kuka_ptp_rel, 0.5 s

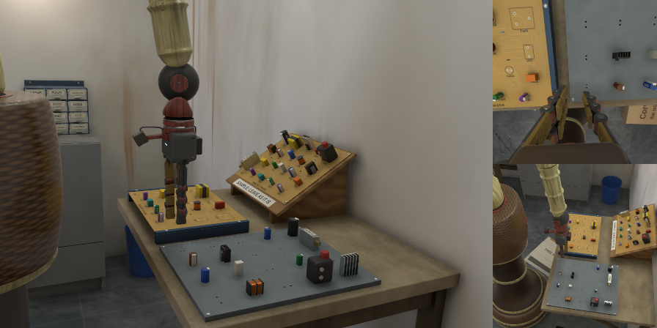R joints 31 20 51 101 3 8 -15, 384 -205 79, 1 0 -100, -31 -95 -1, 27. Torso joints 413. Camera -152 -984 412, 67 71 -23, 73 -68 4

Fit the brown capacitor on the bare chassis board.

PTP_REL {A1 11.46, A2 5.05, A3 -0.89, A4 -5.72, A5 1.27, A6 1.53, A7 -13.26}
